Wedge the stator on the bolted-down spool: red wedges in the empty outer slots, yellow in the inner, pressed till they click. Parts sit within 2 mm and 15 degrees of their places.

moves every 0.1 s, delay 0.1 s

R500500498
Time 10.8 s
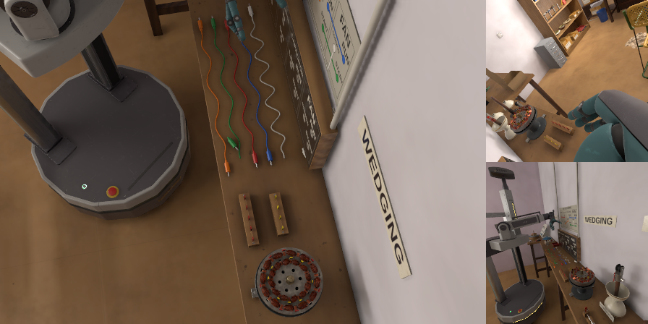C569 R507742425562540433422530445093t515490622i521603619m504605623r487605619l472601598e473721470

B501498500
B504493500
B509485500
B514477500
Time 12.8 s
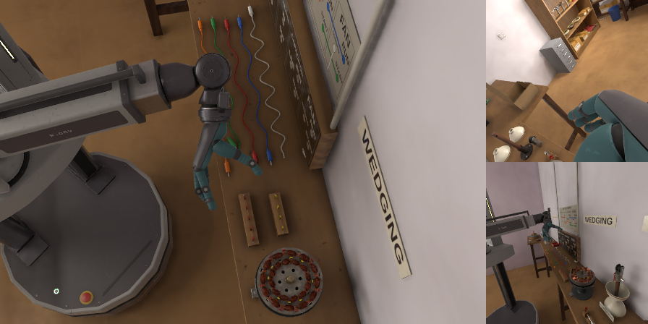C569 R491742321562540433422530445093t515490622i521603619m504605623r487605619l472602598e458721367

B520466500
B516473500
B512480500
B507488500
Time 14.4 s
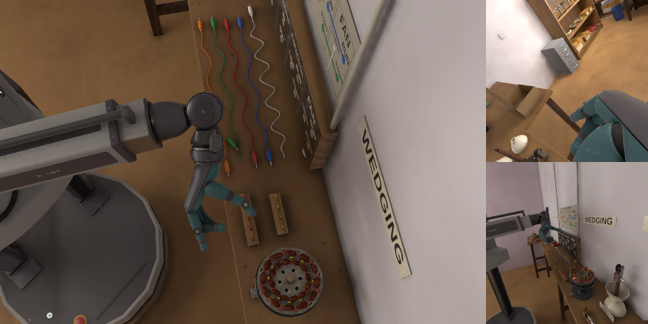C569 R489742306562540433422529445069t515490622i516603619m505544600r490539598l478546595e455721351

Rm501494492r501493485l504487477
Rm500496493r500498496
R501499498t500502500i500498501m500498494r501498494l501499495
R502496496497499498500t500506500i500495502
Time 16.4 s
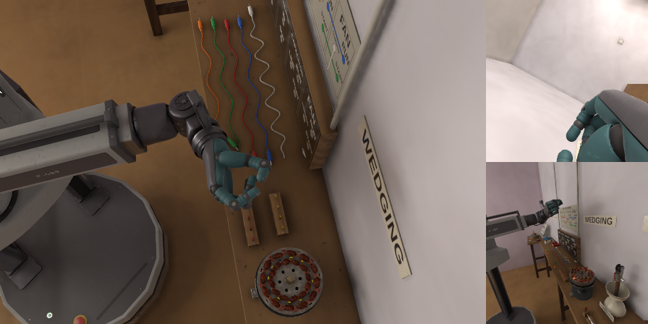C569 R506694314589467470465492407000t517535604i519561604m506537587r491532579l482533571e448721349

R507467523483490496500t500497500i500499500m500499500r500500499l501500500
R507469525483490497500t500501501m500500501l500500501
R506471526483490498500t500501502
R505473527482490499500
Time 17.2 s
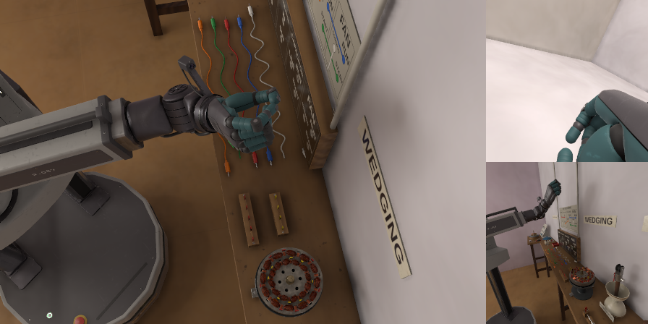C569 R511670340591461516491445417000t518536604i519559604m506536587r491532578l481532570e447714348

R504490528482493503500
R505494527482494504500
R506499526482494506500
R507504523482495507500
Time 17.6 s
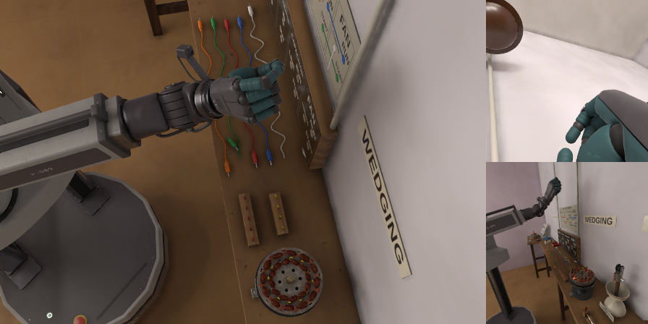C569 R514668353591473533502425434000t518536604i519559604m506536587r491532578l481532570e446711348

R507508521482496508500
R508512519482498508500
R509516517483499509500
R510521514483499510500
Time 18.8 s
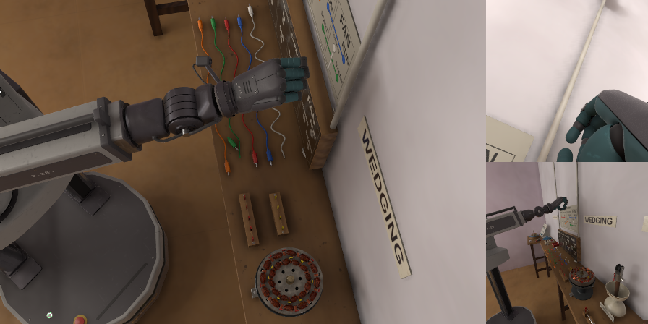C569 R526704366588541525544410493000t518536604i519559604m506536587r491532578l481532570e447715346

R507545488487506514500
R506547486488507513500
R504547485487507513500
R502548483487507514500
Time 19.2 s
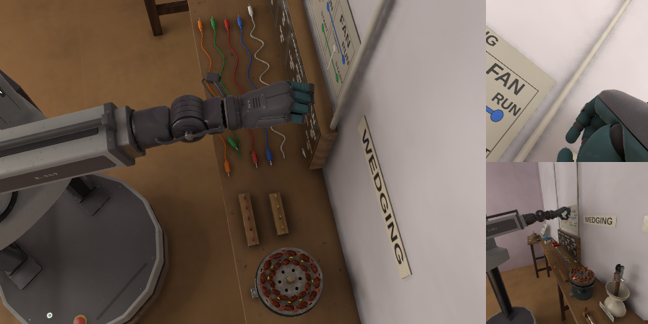C569 R528725360580560508560420505000t518536604i519559604m506536587r491532578l481532570e448721346

R501548481488507514500
R499549480488507513500
R498544482490507511500
R498526489494504507500
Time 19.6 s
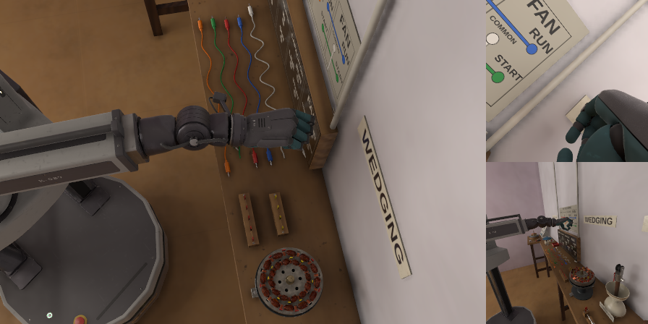C569 R528743353569572491572432510000t518536604i519559604m506536587r491532578l481532570e449727346

R499508495
hold
hold
hold
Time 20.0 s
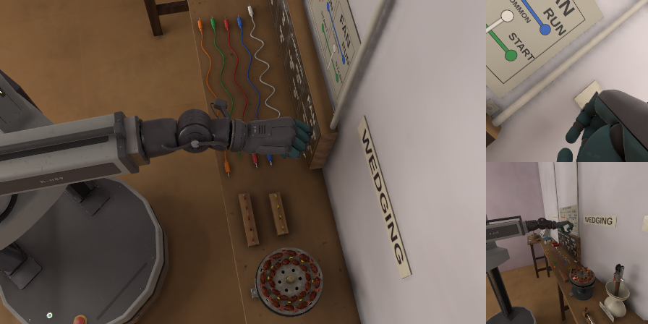C569 R527748351566574487576435511000t518536604i519559604m506536587r491532578l481532570e449730346

hold
hold
R501499498
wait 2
R500503497499501501500
R497520490495503505500
R494538482491505509500
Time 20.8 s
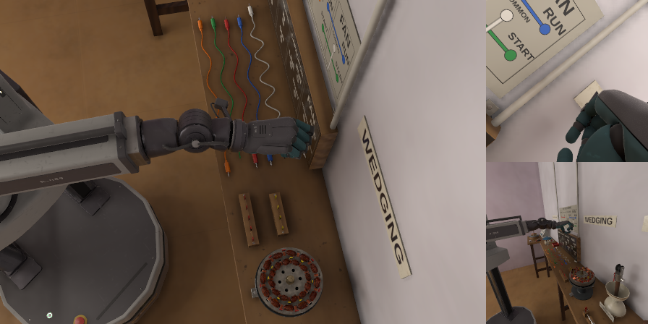C569 R527749350564575485576436511000t518536604i519559604m506536587r491532578l481532570e450731346

R493547478489507512500
R492548477489507512500
R492548478489507512500
R491548478489507512500
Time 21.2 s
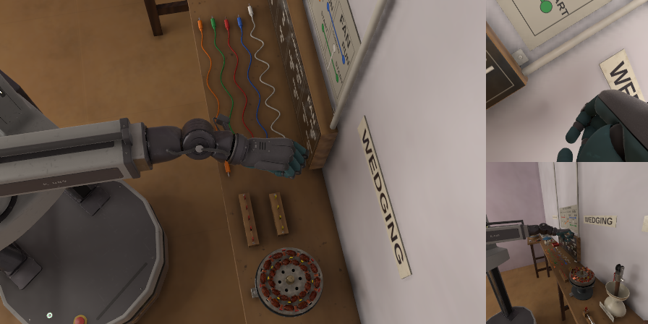C569 R524769341550581468586451512000t518536604i519559604m506536587r491532578l481532570e450742346

R490547478489507512500
R489547477488507511500
R487547478488506511500
R485546478489506511500
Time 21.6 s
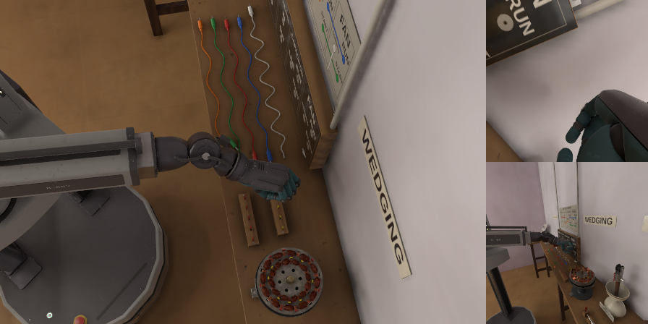C569 R519789331533580450594468510000t518536604i519559604m506536587r491532578l481532570e452755346

R483543479489506511500
R483540480490505510500
R484534483491504509500
R486529486493503507500
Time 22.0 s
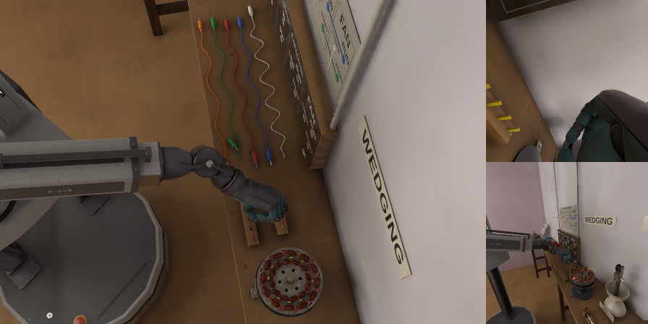C569 R511807322517575436598483506000t518536604i519559604m506536587r491532578l481532570e451767346

R489522490495503506500
R492515492496502504500
R494511493497501503500
R494509494497501503500
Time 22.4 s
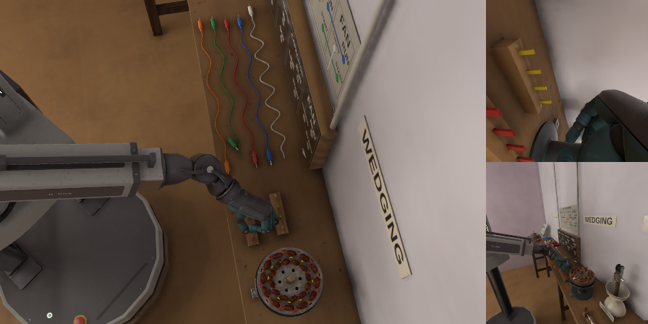C569 R507815319510571430599490504000t518536604i519559604m506536587r491532578l481532570e451772346

R496506496
hold
hold
hold
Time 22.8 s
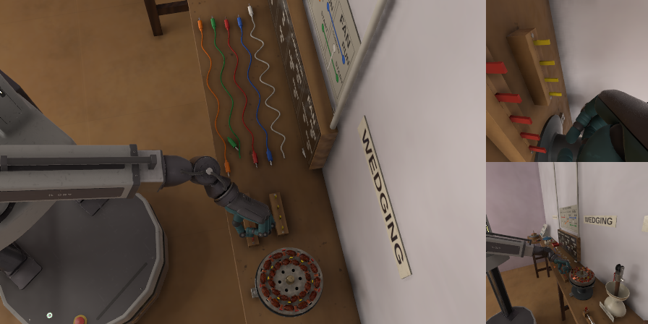C569 R505818317507569428600493504000t518536604i519559604m506536587r491532578l481532570e451774346

R498502497500500500500
R496505495499500500500
R496510495497500500500
R498513496497500500500
R499513498
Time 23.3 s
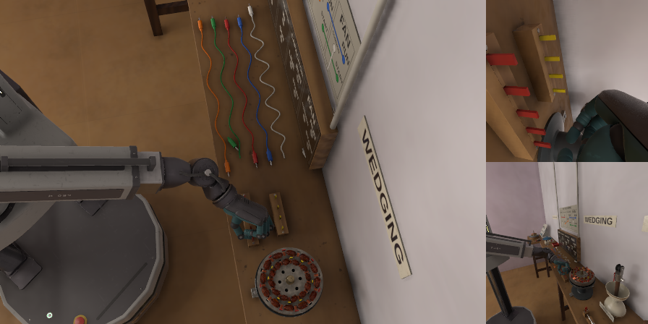C569 R504821316507567426600493504000t518536604i519559604m506536587r491532578l481532570e450778345

R500511499
R500507499
R500504499
hold
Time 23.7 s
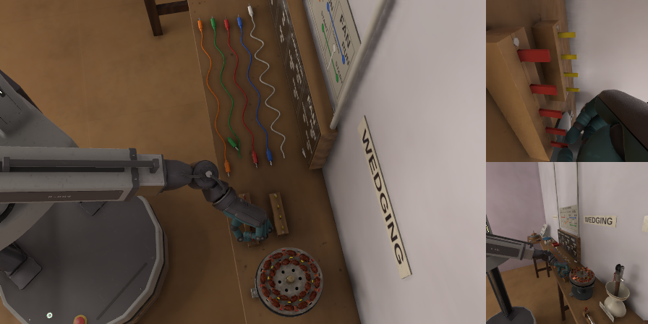C569 R504824316508567426600493504000t518536604i519559604m506536587r491532578l481532570e450781346

hold
hold
Rt500504500i501497500
R500501498t500505500i501496499
Ri501495499
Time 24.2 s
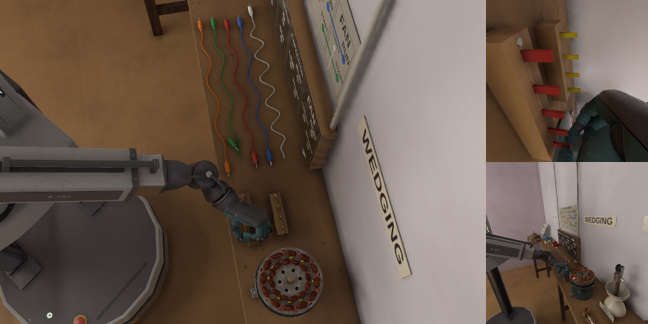C569 R504825316507567426600493504000t518539604i520557604m506536587r491532578l481532570e450781345

Ri500496499
Rt500498499i500499499
Rt500500497i500498498m500499497r500499497l501500498
R500498499m500498496r500499496l502499496
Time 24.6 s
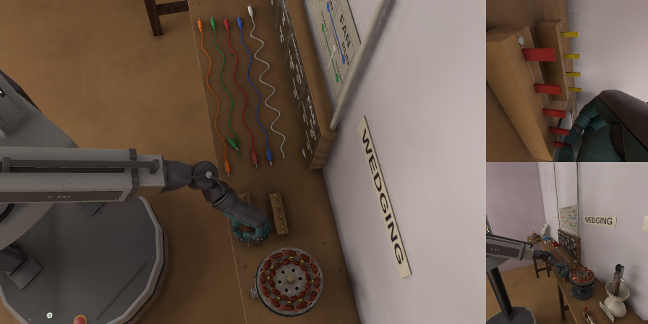C569 R504825316507567426600493504000t518539604i520555603m506536587r491532578l481532570e450781345

R500493499t500503499i500498499m500498496r500499496
R500485499m500498496r500499496l502499496
R500477499i500498499m500498496r500499496l501500497
R501467498m500499496r500499496l501500497
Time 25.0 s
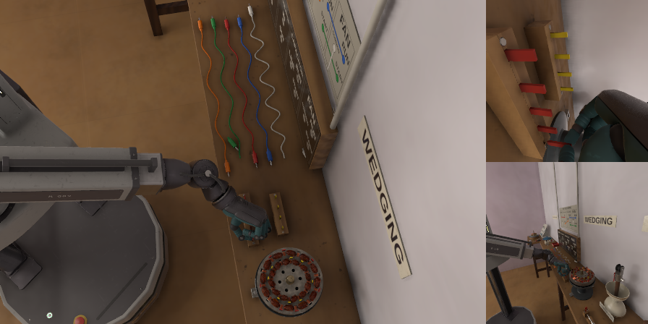C569 R504821316507567426600493504000t518540603i520554602m506534582r491530574l483531565e449778345

R503457497m500499496r500499496l501500498
R506451495r500499496l501500498
R511450491m500500497r500500496
R520454485
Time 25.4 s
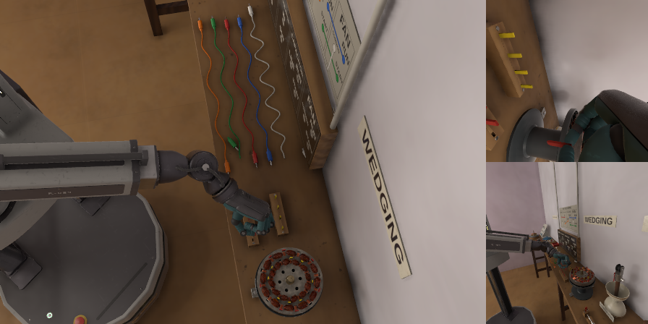C569 R506800314507567426600493504000t518540603i520554602m507533577r492529570l483531561e451760344

R530462478
R538474473
R542487470
R543496469
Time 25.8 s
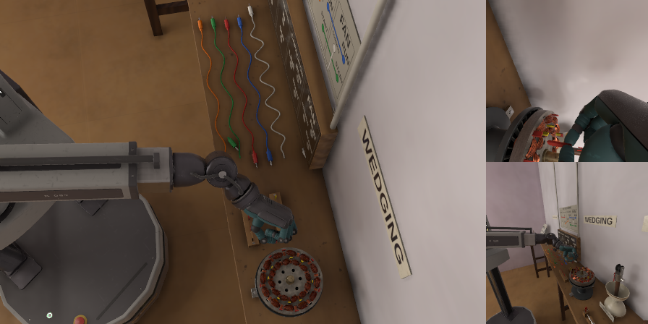C569 R521788304507567426600493503000t518540603i520554602m507533576r492529569l483531561e465751336

R542500470
R538502473
R533505477
R525509482
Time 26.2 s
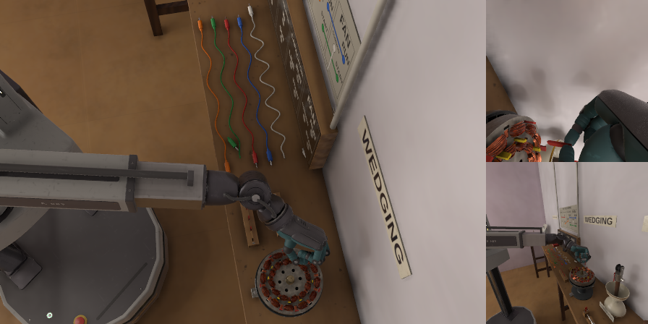C569 R537788293507567426600493503000t518540603i520554602m507533576r492529569l483531561e481752327

R517513487
R509514493
R503511496
R500506498
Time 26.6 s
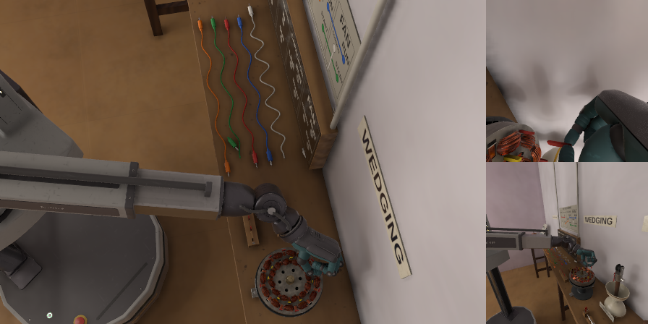C569 R542793290507567426600493504000t518540603i520554602m507533576r492529569l483531561e485755324

hold
R500501499
hold
hold
R500501499
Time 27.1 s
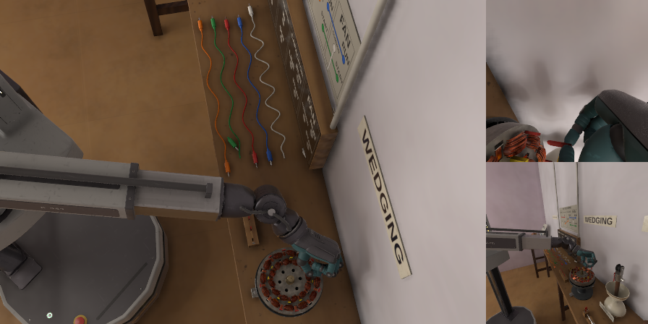C569 R542794290508567426600493504000t518540603i520554602m507533576r492529569l483531561e485757324

R499503499
R499505499
R499505499
R500504499
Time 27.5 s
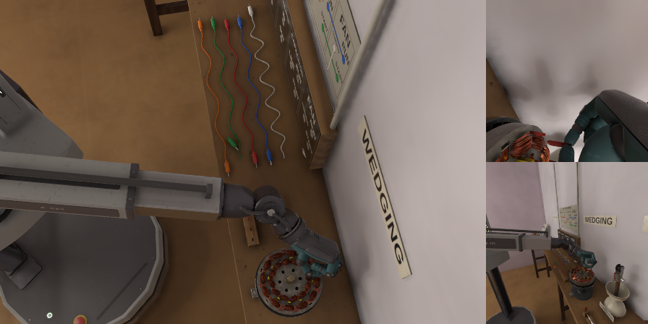C569 R541796290508567426600493504000t518540603i520554602m507533576r492529569l483531561e485758324

R500503499
R500502499
R500502499
R500502499
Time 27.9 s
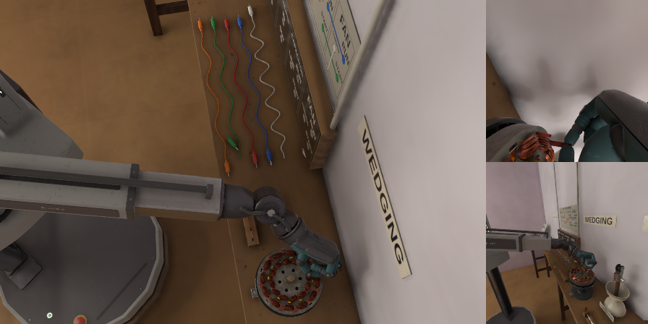C569 R541797290508567426600493504000t518540603i520554602m507533576r492529569l483531561e485759324

R500502499
R500503499
R500504499
R500505499
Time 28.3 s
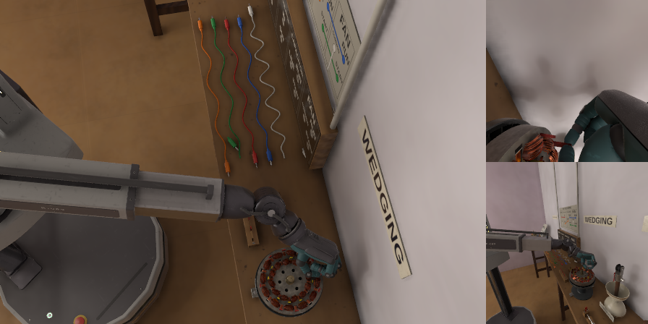C569 R541798290508567426600493504000t518540603i520554602m507533576r492529569l483531561e485761324

hold
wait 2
Ri500499499r500500499
Rt500500499i500499500r500500501l501500500
Rt500499500i500501500r499500500l499500500
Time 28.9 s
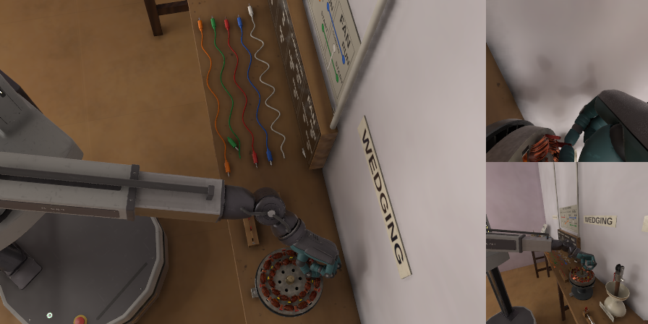C569 R541799290508567426600493504000t518540603i520554602m507533576r492529569l483531561e485761324

Rr500500499l499500500
Rt500499500i500501500r500500499l501500500
Rt500498500i500502500l501500500
Rt500497501i499503501
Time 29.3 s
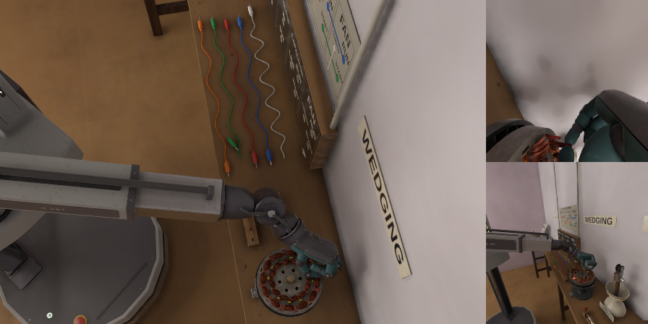C569 R541799290508567426600493504000t517539603i520555603m507533576r492529569l482531561e485761324

Rt500498500m500500502r500500501l500500502
Ri499503501m500501505r500501503l500501504
Rt500501500m500502507r500500505l500501505
R500499499m500502507r500500505l500501505
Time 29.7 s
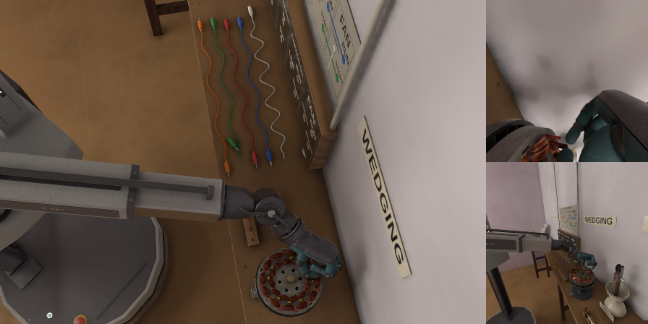C569 R541799290508567426600493504000t517536603i519559604m507534579r492530572l483531563e485761324

R500496499501500500500r500501503l500501504
R500493499502500500500m500501503r500501503
R501492499503500500500m500501502l500501502
R504493499503499500500r499501502l500501502
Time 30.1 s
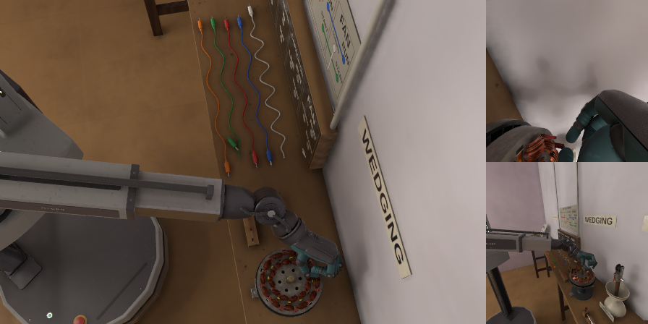C569 R541797290508568427600493504000t517537604i519560604m507535585r492531577l482532567e485759324

R507496499503499501500l500500503
R507501500
R504504500502500500500
R501506499
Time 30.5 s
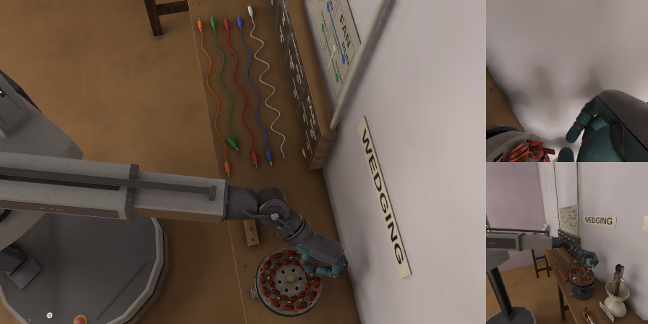C569 R544797291508570429600494504000t517537604i519560604m507536586r491532579l482532570e488758323

R499507498501500500500
R499508499t500499500
R499510498
R499509498t503497503
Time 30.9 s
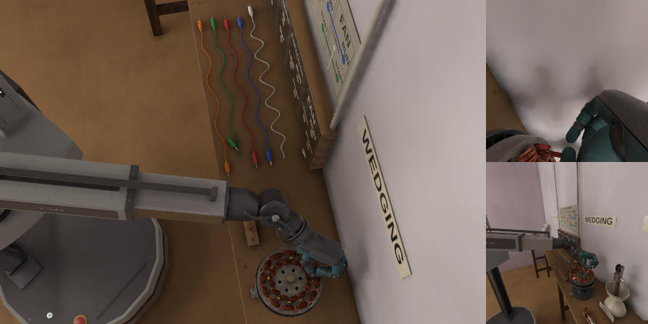C569 R544799291508571430600493504000t514539601i519560604m507536586r491532579l482532570e488759323

Rt505497504
R500506498t507496505
Rt508495506
Rt509495507
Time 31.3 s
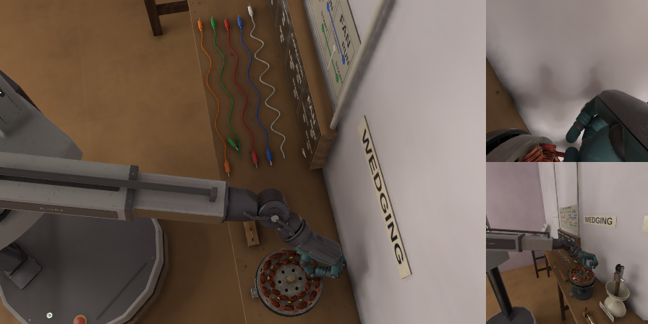C569 R543799291508572431600494504000t513539600i519560604m507536586r491532579l482532570e488760323

R501503497t510494507
R502498498t510494507
R499490501t510494507
R492480508t509494506
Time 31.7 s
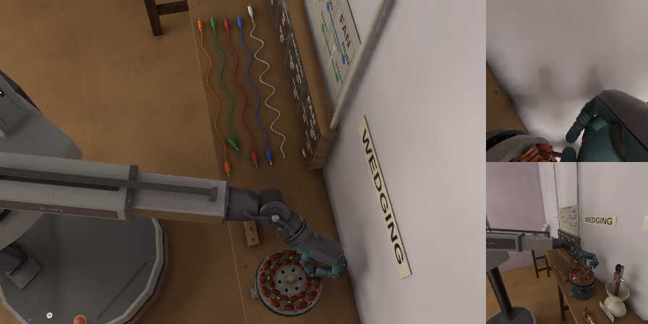C569 R544798291507572431600494504000t518537604i519560604m507536586r491532579l482532570e488757323

R480479517499500500500t505496503
R468486524t496502498
R460495529498501500500t493504496
R458499530498501499500
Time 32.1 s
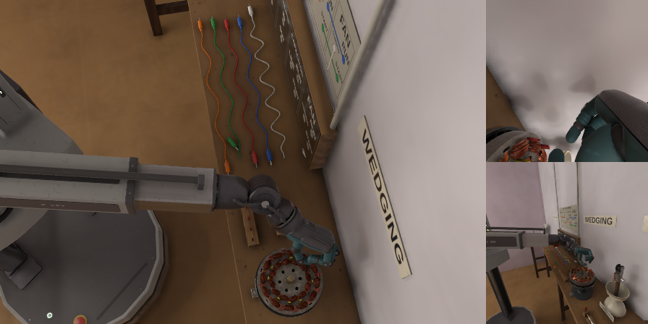C569 R534791299508571430600494504000t522533607i519560604m507536586r491532579l482532570e476752332

R458502530t497502498
R458503530499500500500
R459510529498500500500
R463520526
